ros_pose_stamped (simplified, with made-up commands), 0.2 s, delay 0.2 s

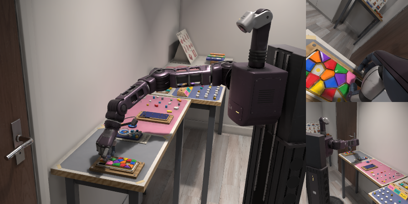R 624 -6 863, 0 0 -100, 57 82 0, 17, tips 14 18 90, 14 61 91, 5 36 62, -8 34 55, -17 33 50. Base. Camera 735 1097 1500, -23 -91 -34, -97 23 3
pose: {position: {x: 0.6237, y: -0.0064, z: 0.8635}, orientation: {x: 0.300, y: 0.954, z: 0.000, w: 0.001}}
gripper: {position: 0.0174}
thumb: {thumb_x: 0.0137, thumb_y: 0.0184, thumb_z: 0.0904}
index: {index_x: 0.0143, index_y: 0.0605, index_z: 0.0915}
middle: {middle_x: 0.0053, middle_y: 0.0361, middle_z: 0.0621}
ring: {ring_x: -0.0080, ring_y: 0.0336, ring_z: 0.0553}
little: {little_x: -0.0175, little_y: 0.0326, little_z: 0.0501}
base: {forward: 0.0000, left: 0.0000, turn_left: 0.000}

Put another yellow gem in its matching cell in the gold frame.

pose: {position: {x: 0.5984, y: -0.0731, z: 0.8795}, orientation: {x: 0.305, y: 0.952, z: 0.001, w: 0.001}}
thumb: {thumb_x: 0.0137, thumb_y: 0.0187, thumb_z: 0.0904}
index: {index_x: 0.0143, index_y: 0.0606, index_z: 0.0914}
middle: {middle_x: 0.0053, middle_y: 0.0362, middle_z: 0.0622}
ring: {ring_x: -0.0080, ring_y: 0.0335, ring_z: 0.0553}
little: {little_x: -0.0172, little_y: 0.0325, little_z: 0.0501}
base: {forward: -0.0001, left: -0.0002, turn_left: 0.000}
